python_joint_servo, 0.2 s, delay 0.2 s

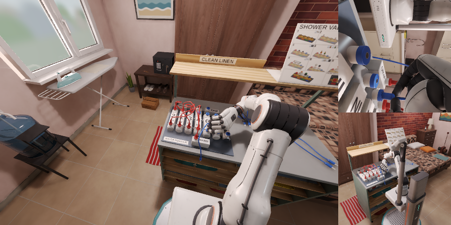R joints 16 39 83 -23 149 93, 539 46 963, 7 81 -59, -98 17 12, 0, tips 22 56 154, 26 78 155, 9 64 89, -14 61 79, -31 59 72. Torso joints 469. Base. Head 14 43. Camera 21 176 1541, 71 17 -69, 23 -97 0
arm.servo_j([0.282, 0.687, 1.455, -0.400, 2.603, 1.616])
arm.gripper.move(0.000)
arm.move_thumb(0.022, 0.056, 0.154)
arm.move_index(0.026, 0.078, 0.155)
arm.move_middle(0.009, 0.064, 0.089)
arm.move_ring(-0.014, 0.061, 0.079)
arm.move_little(-0.031, 0.059, 0.072)
torso.move(0.469)
base.move(0.000, 0.000, 0.000)
head.move(0.236, 0.757)

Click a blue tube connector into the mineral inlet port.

arm.servo_j([0.285, 0.688, 1.450, -0.423, 2.630, 1.585])
arm.move_thumb(0.029, 0.083, 0.136)
arm.move_index(0.032, 0.051, 0.137)
arm.move_ring(-0.014, 0.061, 0.080)
